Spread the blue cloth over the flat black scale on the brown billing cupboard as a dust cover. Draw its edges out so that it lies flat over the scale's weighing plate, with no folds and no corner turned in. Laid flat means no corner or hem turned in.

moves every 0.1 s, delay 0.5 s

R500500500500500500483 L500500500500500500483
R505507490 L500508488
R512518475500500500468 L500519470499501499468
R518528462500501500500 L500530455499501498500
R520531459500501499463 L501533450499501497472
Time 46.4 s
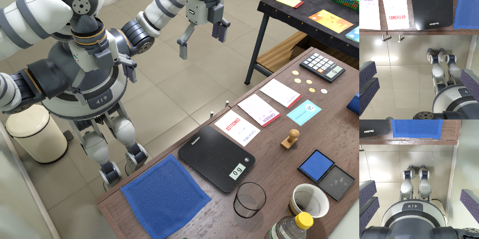C552 R454613360500600500423500437120e394577338 L514608395500600500423500436120e513583454

R520532460499501499500e509520482 L500534451498501497500
R520533462499501499488e511522482 L500535452497501497487
R519535461499501499500 L500537452
R519535461499501498490 L500538452498501498490
R518536462 L500539453498501498500e500515463
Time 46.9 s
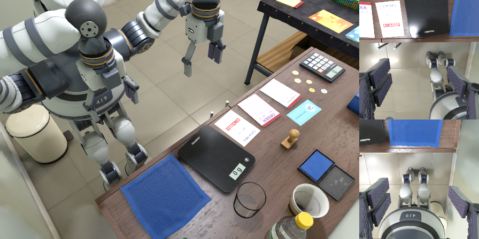C552 R459620350500600500422500437083e396580335 L514616383502600500422501437085e513583448

R519537463499500499494 L500539455497501497494
R519537464499500499500 L501539455
R518536464499501499495 L501539455497501497495
R518535463 L500538454
R519535463498501499497e518527495 L500538454497501497497
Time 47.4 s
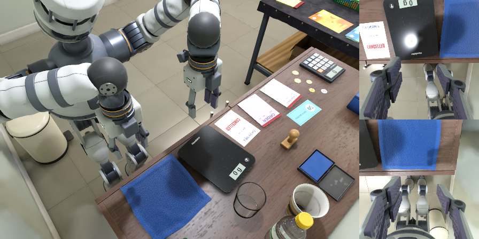C552 R469638330501600500421501438056e402592326 L514635358506600498421503438056e512587426

R519535464 L500537455
R518536465499501498497 L500538457497501497497
R516539468 L500541461
R514542472 L500545465498501497500
R511544480498500499500 L500546474e489537477
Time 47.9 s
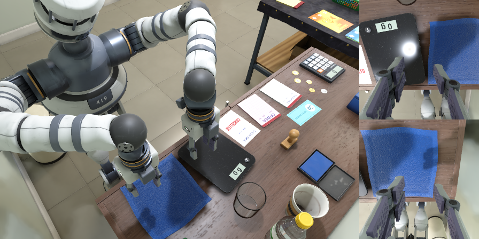C552 R476654314501600500421501439044e408600323 L513652338508600496421504439044e509595411

R507545488 L501547485
R504539494 L501540493498500499500
R502529498 L500530497
R501516500 L500516499
hold
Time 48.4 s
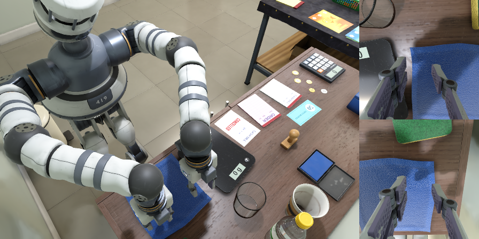C552 R484673298502600500420502440040e418614322 L513672320512599494420505440040e500610392

L501504500
R500504500
hold
R500504500500500500490 L501503500501500500490
R500504500500500501490 L501503500501500500490
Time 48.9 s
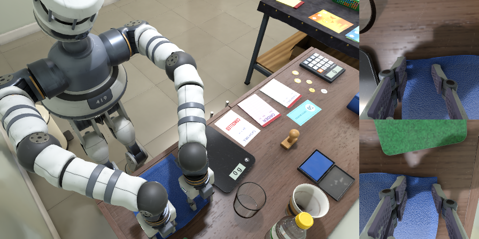C552 R485686296503600498420501440040e421623322 L513686317513599492420505440040e500620388

R500503500500500501490 L500503500500500500490
hold
L501503500
R500503499500500500495 L501503500501500499490
hold
hold
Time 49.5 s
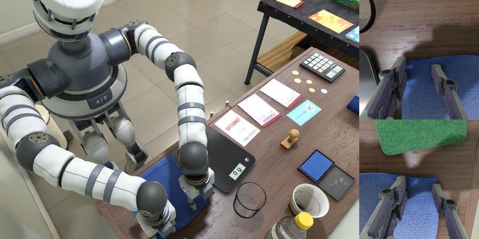C552 R485686296503600498420501440040e421623322 L513686317512599492420504440040e500620388

hold
hold
R500503499500500501490 L502503500500500500490
R501503500 L501503500
R501503501500500501490 L500503499500500500490
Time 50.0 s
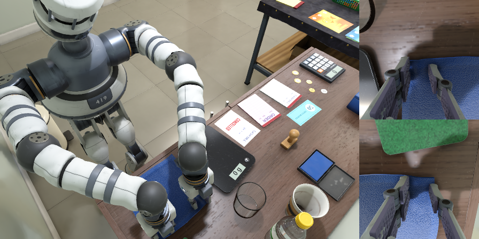C552 R485686296503600498420502440028e420623322 L513686317512599492420505440029e500620388

R502503501 L498503498501500500490
R502502501500500500494 L497503497501500500494
R502503502500500500494 L497503497500500500495
R502502502 L498503498
hold
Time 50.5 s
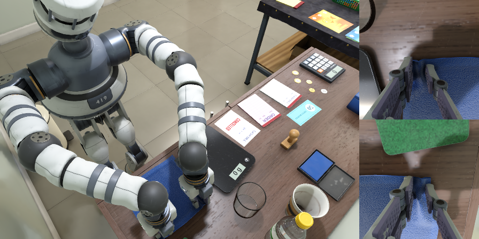C552 R485686297503600498420501440016e421623322 L513686317512599491420505440017e500620389

hold
L499502499500500500490
hold
hold
R501500501 L500500500500501501500
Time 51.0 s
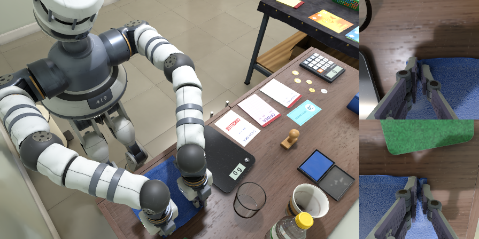C552 R486686297503600498420501440006e422623323 L512686316512599492420505440005e499620387

R499487503500500496500e486491491 L499487503498501505500
R496470507499500493500e473477486 L499471508496500510500
R494454511497500491500e465468486 L500454515495500510500
R494448517497499491500 L501448521495500507500
R497448520496498492500 L502447526495499503500
R501448524496498493500 L504447529494498500500e519464542
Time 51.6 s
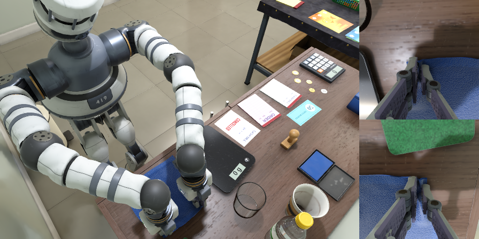C552 R486686297503600498420501440006e422623323 L512686316512599492420505440004e499620387

R505449529496498493500 L505448534493497498500
R508451533496498494500 L506451537493497496500
R510455539495497494500e499475514 L507455542493496495500
R511461544495497494500 L507461547493496495500e511477559
R511471549495496495500 L508470553493496495500e512485563
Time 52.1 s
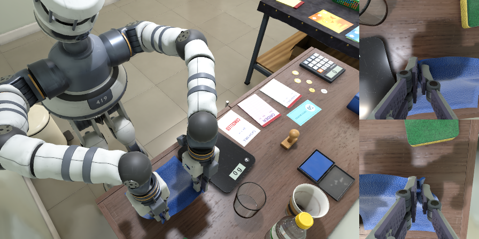C552 R485664305518598492422509438006e407606319 L512664325502598482421491440004e510603405

R511481553496496495500 L508481557495496496500e512495563
R510484555496496495500 L507485558496496496500e513505561
R509489555497496496500 L505490559498495497500e518521555
R509492555497496497500 L506491558498495497500e519531551
R509494554498496498500 L507494557499495498500e516535545
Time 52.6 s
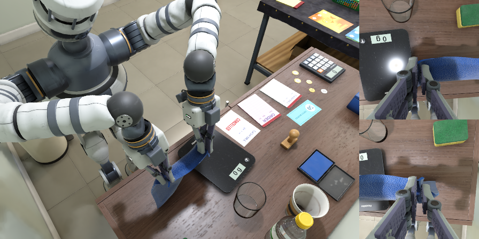C552 R489642322529594485426512434006e406594326 L515642344511594469424488437004e517590432

R508496553498496498500 L506497556499496498500e512537542
R507497549499497498500 L505498553500496498500e505530539
R505499533499498499500 L504499536501497498500e501518526
hold
L501501502501499500500
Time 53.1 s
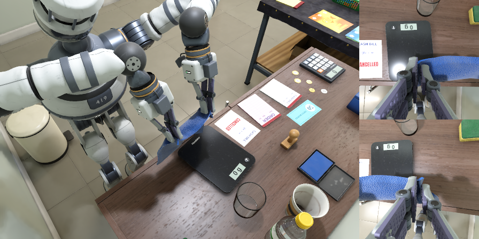C552 R494637346536591481431512429006e410587334 L518636369518591463427487433004e523596455

hold
hold
R500500501
hold
hold
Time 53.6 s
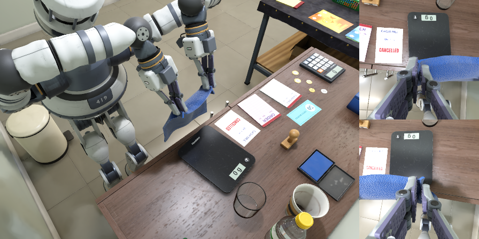C552 R497635365538590479434511426006e415584344 L520635389523590462430488430004e526608470

hold
hold
hold
hold
hold
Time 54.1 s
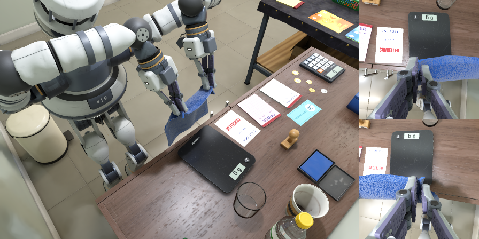C552 R497635365539590480434512426006e415584344 L520635388523590462430488430004e526608470

hold
hold
hold
hold
hold
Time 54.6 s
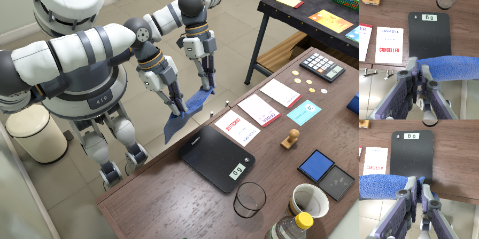C552 R497635365539590480434512426006e415584344 L520635389523590462430488430004e526608470

hold
hold
hold
hold
hold
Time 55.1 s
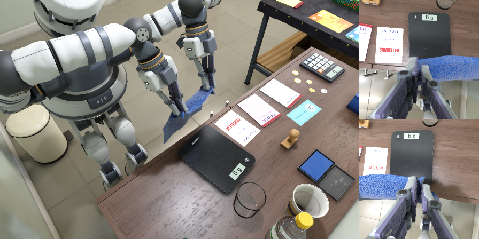C552 R497635365539590480434512426006e415584344 L520635389523590462430488430004e526608470

hold
hold
hold
hold
hold
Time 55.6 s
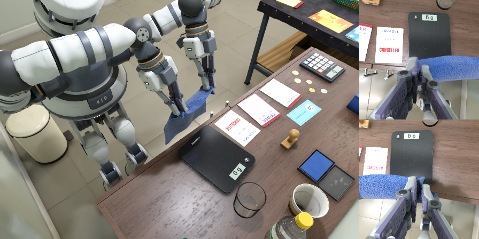C552 R497635365539590480434512426006e415584344 L520635389523590462430488430004e526608470

hold
hold
hold
hold
hold
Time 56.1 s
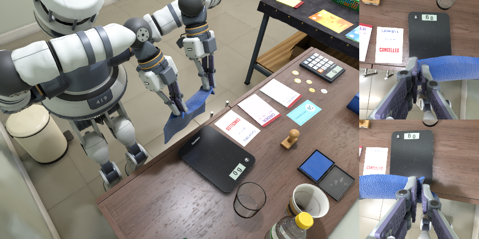C552 R497635365539590480434512426006e415584344 L520635389523590462430488430004e526608470

hold
hold
hold
hold
hold
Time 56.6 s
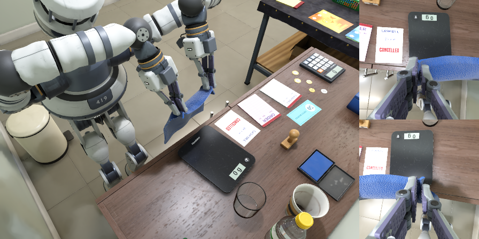C552 R497635365539590480434512426006e415584344 L520635389523590462430488430004e526608470

hold
hold
hold
hold
hold
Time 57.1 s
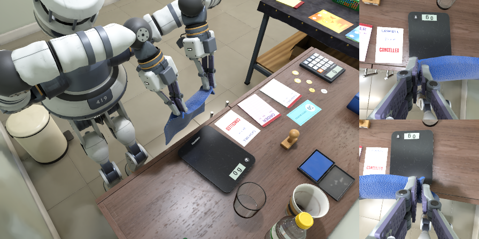C552 R497635365539590480434512426006e415584344 L520635389523590462430488430004e526608470

hold
hold
hold
hold
R504516495 L504516496
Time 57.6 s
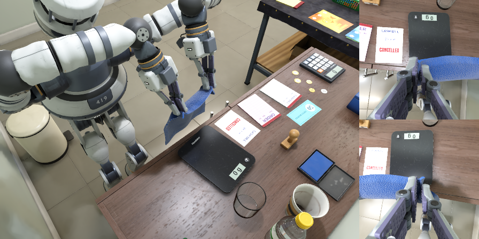C552 R497635365539590480434512426006e415584344 L520635389523590462430488430004e526608470

R509533489 L510532490
R517543482499500500500 L517542482501499499500
R523540478498500501500 L523540477501499498500
R528536474496501501500 L527536473501499496500
R532533472495501502500e526526504 L532533471501499495500
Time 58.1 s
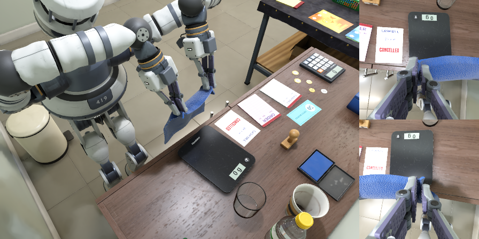C552 R497636365539590480434512426006e416584344 L520635388523590462430488430004e527608470

R534530471495501501500e527529505 L534530470502499495500e508505472
R533528471495501500500 L533528470502499495500
R531527472495501499500 L531527471502499496500
R529523473495501498500 L530524473502499497500
R527521475496500497500 L528521475502499498500
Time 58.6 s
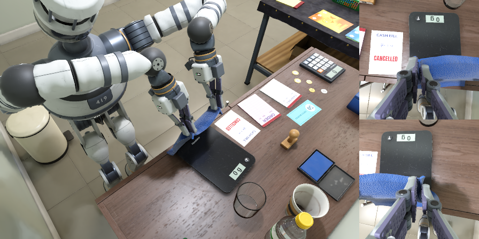C552 R507654355537590477433508426006e425594343 L530654378526590465431492429004e530612463

R524517478497500497500 L524517478501499498500
R516511486 L516510485
L507504494
R501500499499500499500 L501501500500500499500
hold
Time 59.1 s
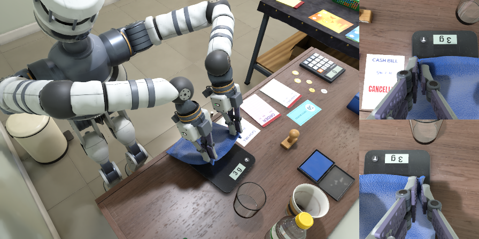C552 R522667341536588470432502427006e436608346 L545667364530590469431498427004e532614448

hold
hold
R500500500500500500540 L500499500500500500540
R500500500500500500540 L500499500500500500540
R500500500500500500540 L501500500500500500540
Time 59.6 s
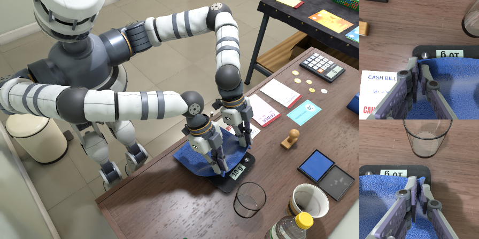C552 R527671336538587468432502427006e439612348 L550670359532590470432500427004e532614444

R500500500500500500540 L501500500500500500540
R500500500500500500528 L500500500500500500539
hold
hold
hold
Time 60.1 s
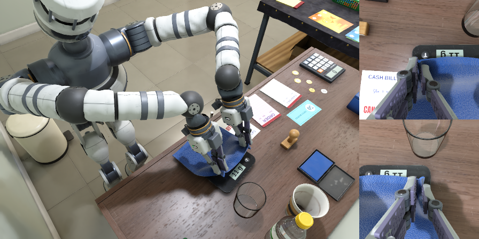C552 R527671336538587468432502427022e438612348 L550670359532590470432500427011e532614444

hold
hold
R499500499 L501500501
R494497494 L505497506
R489491489e489492486 L509491512
